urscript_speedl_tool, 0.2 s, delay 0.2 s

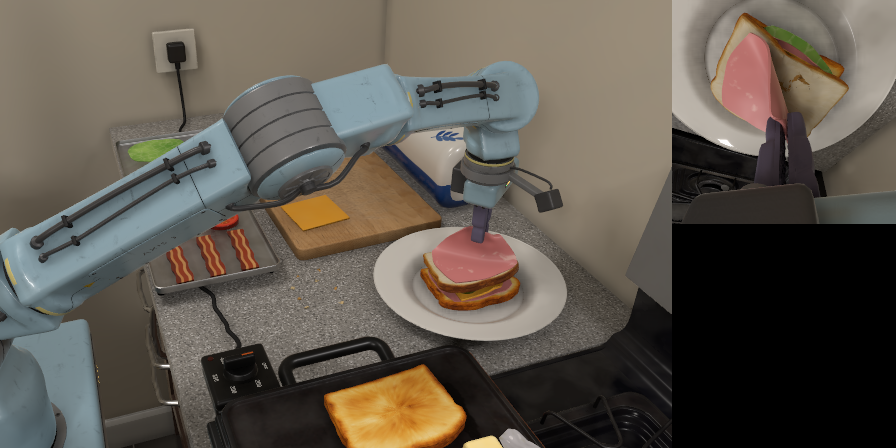R 203 533 849, 1 100 0, 50 0 87, 3. Base. Camera 626, 1 52 85, 100 -1 0

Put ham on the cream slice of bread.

speedl(in_tool([0.003, 0.026, 0.053, 0.00, 0.00, 0.00]), a=5)
rq_move(236)
set_base([0.000, 0.000, 0.00])
